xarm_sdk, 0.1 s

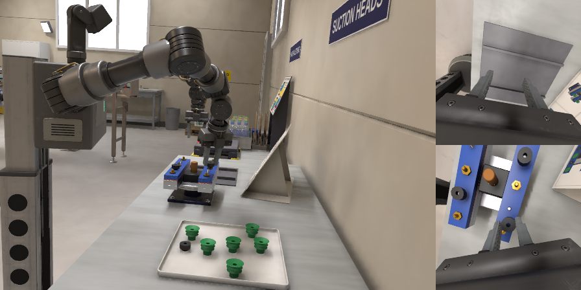R 527 -129 160, -7 28 -96, 97 26 1, 29. L 528 390 167, 0 0 -100, 97 -25 0, 61. Base. Camera 328 -1397 450, 17 97 -18, 98 -16 7
right.set_servo_cartesian([526.9, -129.5, 159.9, 179.5, -17.0, 105.2])
right.set_gripper_position(222)
left.set_servo_cartesian([528.2, 390.1, 166.7, -179.8, 0.0, 75.8])
left.set_gripper_position(471)
base.move(0.0, 0.0, 0.0)

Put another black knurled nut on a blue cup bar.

right.set_servo_cartesian([496.2, -69.5, 165.7, 179.5, -17.0, 130.7])
right.set_gripper_position(1)
left.set_servo_cartesian([528.3, 390.5, 166.4, -179.8, 0.1, 75.8])
